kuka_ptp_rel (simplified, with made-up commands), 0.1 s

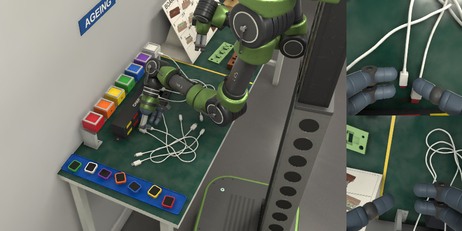R joints 0 -23 131 -39 -95 -105, 336 -289 158, 8 1 -100, -15 99 0, 22, tips 0 -20 130, 12 19 131, -12 19 130. L joints -33 6 80 -40 -103 -75, 437 76 22, -5 7 -100, 24 97 6, 19, tips 0 19 130, 12 -17 131, -12 -17 131. Torso joints 777. Base. Camera 36 1174 1292, 19 -67 -72, -96 -27 0

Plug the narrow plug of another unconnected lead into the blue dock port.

L: PTP_REL {A1 0.19, A2 0.37, A3 -1.29, A4 0.36, A5 0.23, A6 0.67}
L: GRIP(18.4)
